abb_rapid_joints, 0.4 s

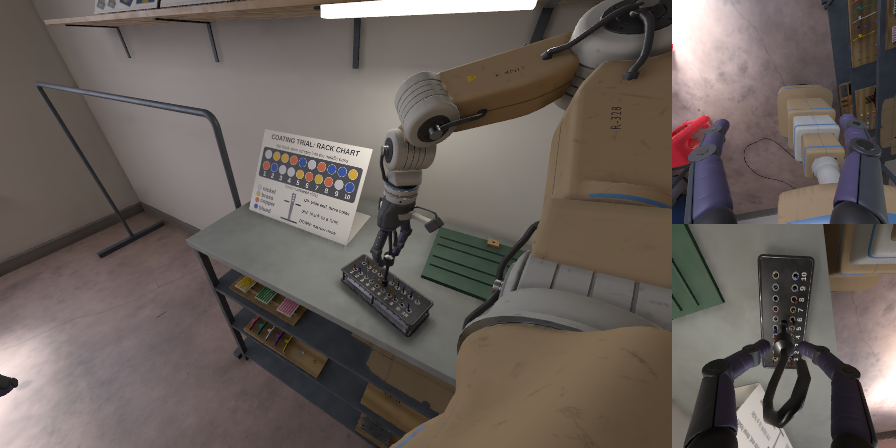R joints -13 125 16 128 -66 24 57, 282 -423 961, 0 0 -100, 6 100 0, 31, tips 0 -24 146, 0 24 147. L joints 134 16 -111 89 -83 40 -111, 400 178 1058, 0 0 -100, 0 -100 0, 126, tips 0 75 146, 0 -74 147. Torso joints 449. Base. Head -45 36. Camera 87 -63 1334, 57 -57 -59, -71 -71 0
T_ROB_R: MoveAbsJ [-12.8,125.0,15.8,128.2,-65.9,24.5,56.6], vmax, fine, tool0;
T_ROB_R: g_MoveTo 31.3;
T_ROB_R: Set_thumb [0.0,-24.3,146.2];
T_ROB_R: Set_index [0.0,23.6,146.7];
T_ROB_L: MoveAbsJ [134.0,15.6,-110.5,89.4,-83.5,40.1,-111.3], vmax, fine, tool0;
T_ROB_L: g_MoveTo 126.1;
T_ROB_L: Set_thumb [0.0,74.5,146.0];
T_ROB_L: Set_index [0.0,-74.0,146.6];
Set_torso [449.2];
Set_base [0.0,0.0,0.0];
Set_head [-45.0,36.1];

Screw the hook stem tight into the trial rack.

T_ROB_R: MoveAbsJ [-12.4,126.8,13.9,128.4,-63.6,24.6,7.5], vmax, fine, tool0;
T_ROB_R: g_MoveTo 31.4;
T_ROB_R: Set_thumb [0.0,-24.4,146.2];
T_ROB_R: Set_index [0.0,23.7,146.7];
Set_base [0.0,-0.2,0.0];
